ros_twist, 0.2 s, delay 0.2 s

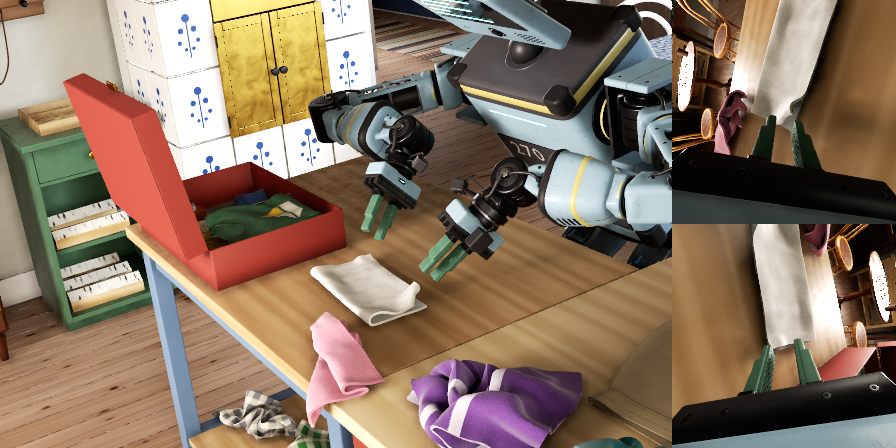R 514 -43 62, 69 29 -66, 70 -3 72, 27. L 536 181 61, 68 -31 -66, -69 1 -72, 22. Base. Camera 1390 1459 791, -43 -82 -38, -86 51 -11

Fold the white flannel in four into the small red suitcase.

right_twist: {linear: {x: 0.016, y: 0.018, z: 0.049}, angular: {x: 0.25, y: 0.39, z: -0.37}}
right_gripper: {position: 0.036}
left_twist: {linear: {x: 0.005, y: 0.047, z: 0.046}, angular: {x: -0.07, y: 0.25, z: -0.02}}
left_gripper: {position: 0.026}
cmd_vel: {linear: {x: 0.000, y: 0.000}, angular: {z: 0.00}}
